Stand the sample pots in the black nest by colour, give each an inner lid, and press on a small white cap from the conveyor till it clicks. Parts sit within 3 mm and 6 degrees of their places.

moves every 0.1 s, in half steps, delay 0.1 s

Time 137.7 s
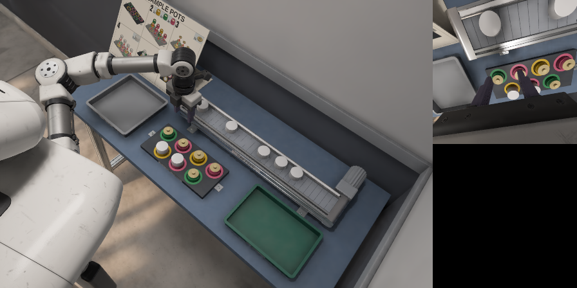C555 R492724433500600500576500435052e403681423

R560506575
R540510553
R523510532
R510508515
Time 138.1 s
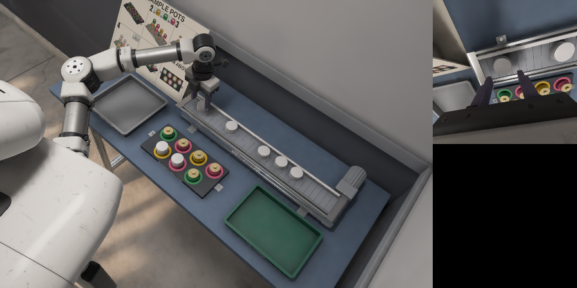C555 R504725448500600499576499435052e418681426

hold
hold
hold
R498518501
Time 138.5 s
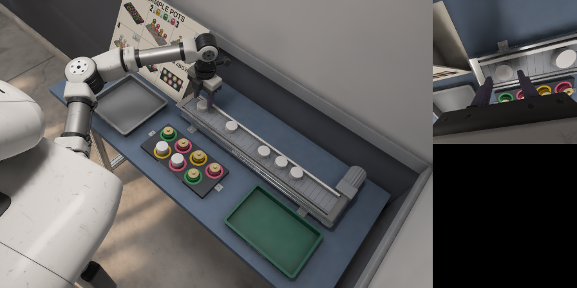C555 R506726450500600500576500435052e419682426

R499532503
R501534502
R502522499
R499512498
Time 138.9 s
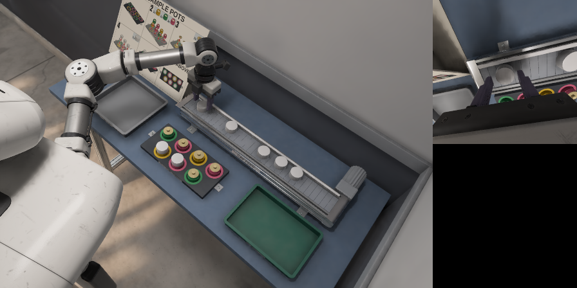C555 R505730450500600500576500435052e419684426

hold
hold
R501500502500500500460
R500500500500500500460
R500500500500500500460
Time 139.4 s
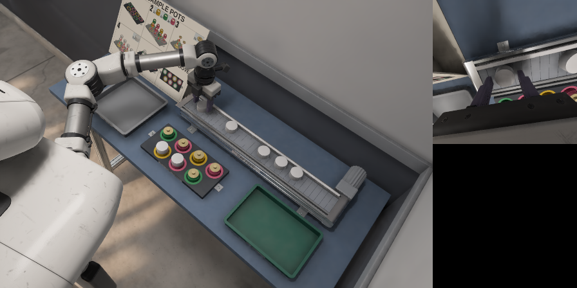C555 R505732450500600500576500435052e418685426

R500500500500500500460
R500500500500500500490
R500500500500500500490
R500500500500500500490
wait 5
R500488500
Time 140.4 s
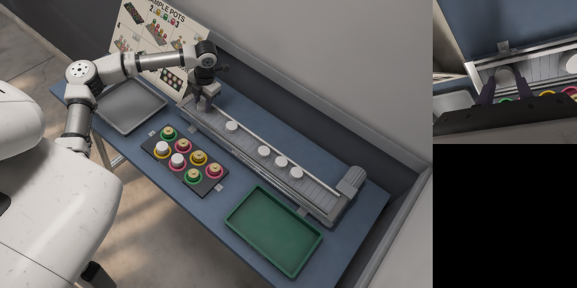C555 R505732450500600500576500435040e418685426

R497474497
R481464486
R460462471
R436472452
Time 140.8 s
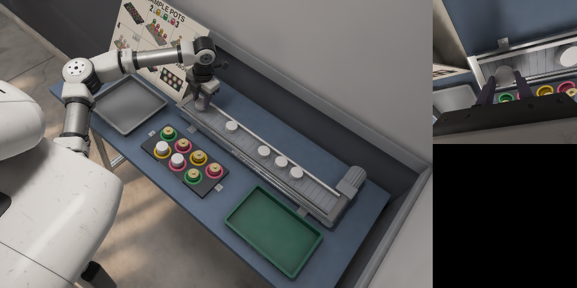C555 R504728449500600500576500435040e417683426

R419488438
R412502432
R415512433
R428530443
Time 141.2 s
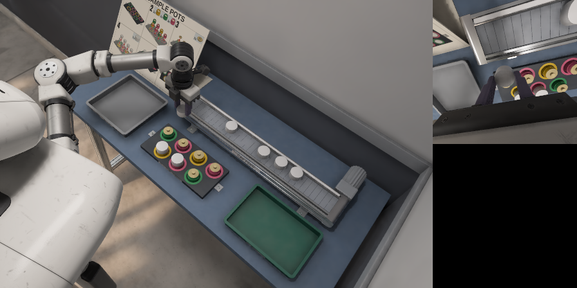C555 R486725435501600501576500435040e400681422

R445546455
R471546475
R488532492500500500500
R497516499
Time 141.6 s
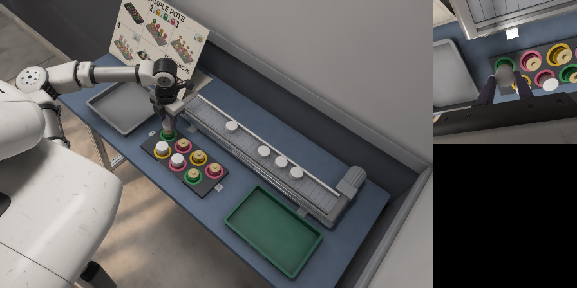C555 R477733428500600500576500435040e388686418

R500506500
hold
hold
R500516500
R499530498
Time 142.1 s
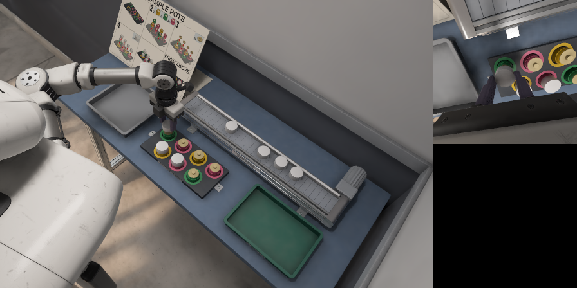C555 R477734428500600500576500435040e387687418

R499530498
R500522500
R500518500
R500516500
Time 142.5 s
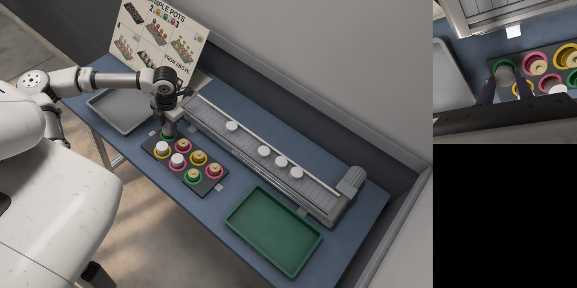C555 R477740428500600500576500435040e387690418

R500516500
R500520500
R500520500
hold
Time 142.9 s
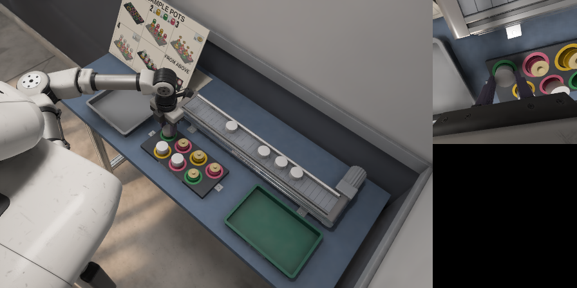C555 R477741428501600501576500435040e386690418

R500510500
R500504500
R500496500
R500488500
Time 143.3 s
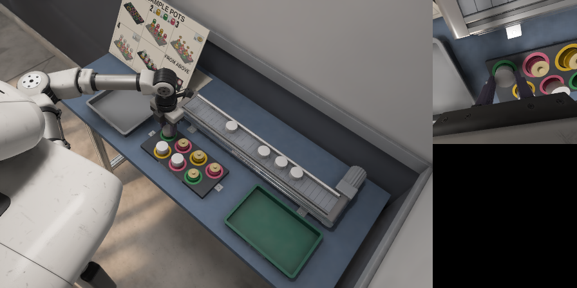C555 R477741428500600500576500435040e386690418

R500488500
hold
R500498500
hold
R500500500
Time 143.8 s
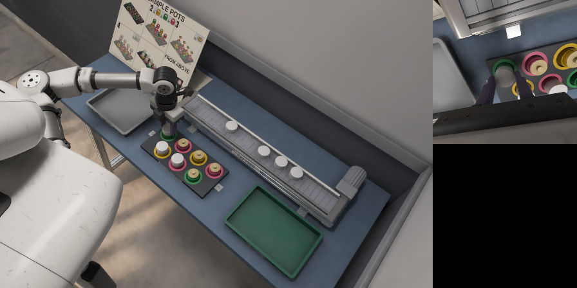C555 R477740428500600500576500435040e387689418

R500506500
R500510500500500500512
R500508500
R500504500
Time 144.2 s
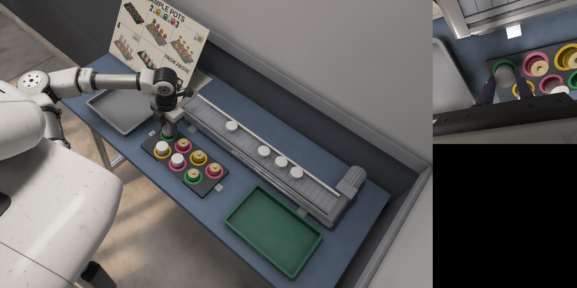C555 R477741428500600500576500435040e387690418

hold
hold
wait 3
R500490500
R502476499
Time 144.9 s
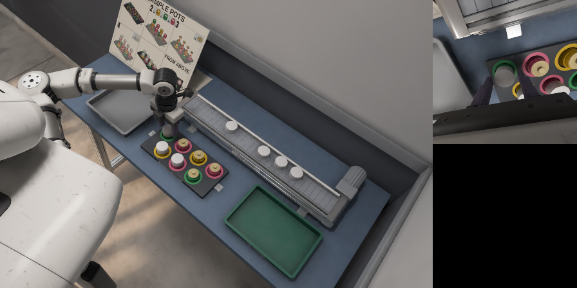C555 R477741428500600500576500435052e387690418

R506454500e512484504
R518438501
R544436502
R572446501
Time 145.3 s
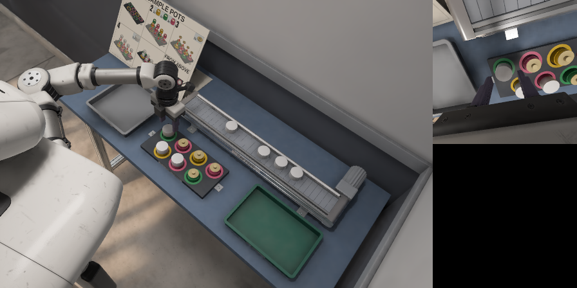C555 R478732428500600500576500435052e389687419

R591466502
R600484503
R605496503
R607500503
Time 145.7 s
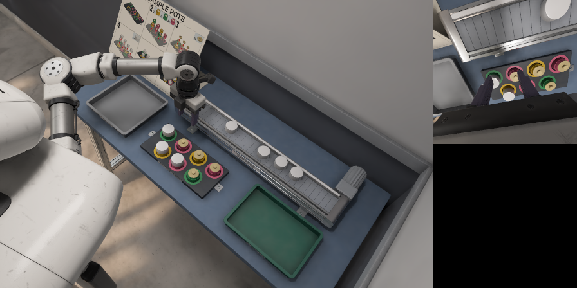C555 R496724428500600500576500435052e407681424

R607502503
R604502501
R593504501
R579506503
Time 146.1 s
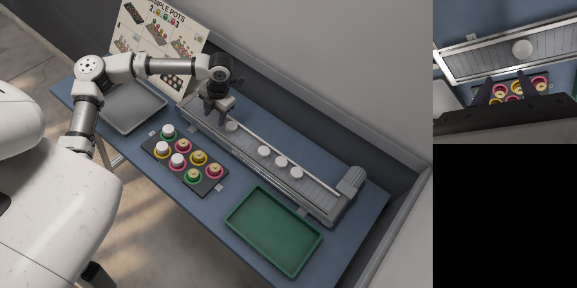C555 R516724428500600500576500435052e429679426

R553508504
R530508501500500500500
R513506499
hold
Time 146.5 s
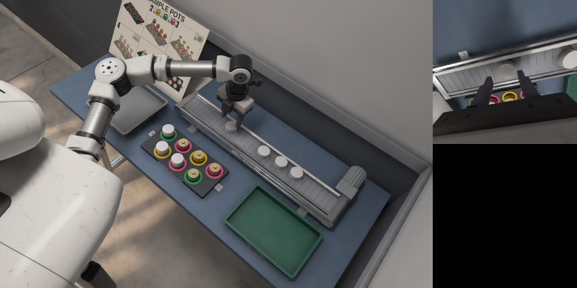C555 R530725429500600500576500435052e441680425

hold
hold
R502518499
R503534497
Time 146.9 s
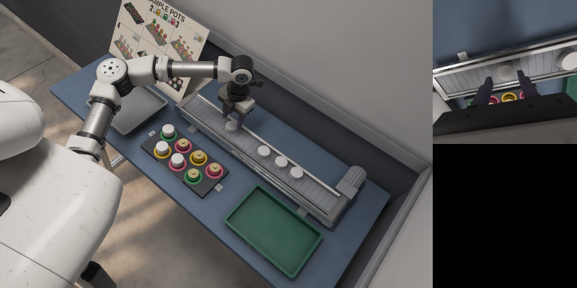C555 R531726429500600500576500435052e441680425

R501534497
R499522498
R500510500
R500504500
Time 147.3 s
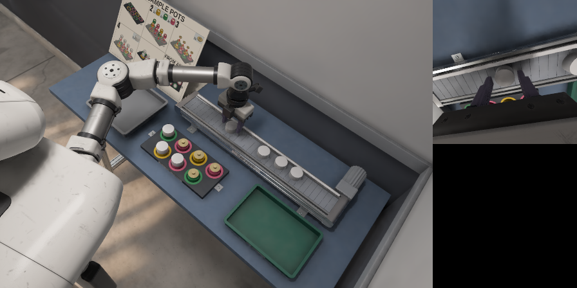C555 R531732428500600500576500435052e441683425

hold
R500500500500500500460
R500500500500500500460
R500500500500500500460
hold
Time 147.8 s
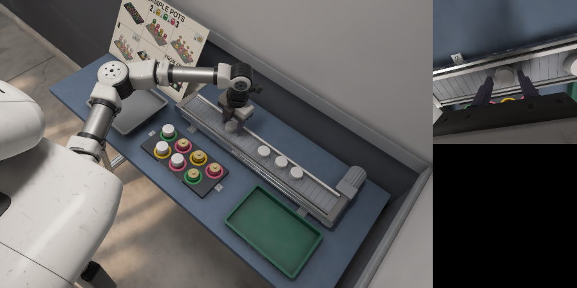C555 R531732428500600500576500435044e441683425

R500500500500500500460
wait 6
R500490500
R497478499
R483466494
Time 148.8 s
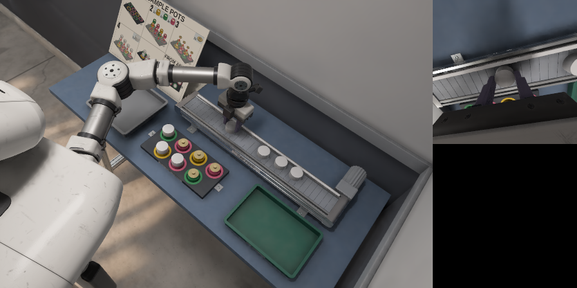C555 R531732428500600500576500435040e441683425

R461462490
R434470481
R412484475500500500500
R402494470
